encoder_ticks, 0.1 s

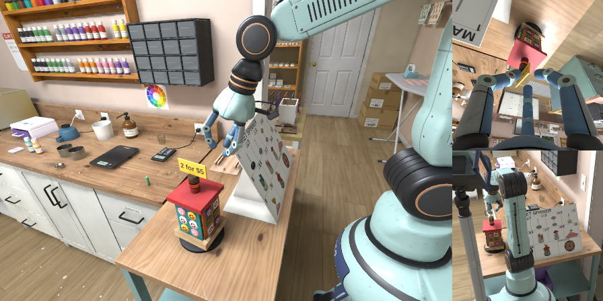R joints -7 -7 113 -1 49 -74, 431 47 351, 33 3 -94, 15 99 9, 26, tips 0 -21 147, 18 11 147, -18 11 146. Torso joints 315. Base. Camera 243 482 603, 33 -81 -49, -93 -35 -5
1973,1972,3339,2036,2609,1212,26,0,-21,147,18,11,147,-18,11,146,315,0,0,2048

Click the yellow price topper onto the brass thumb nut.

1975,1949,3358,2040,2610,1207,26,0,-21,147,19,11,147,-18,11,146,315,0,0,2048
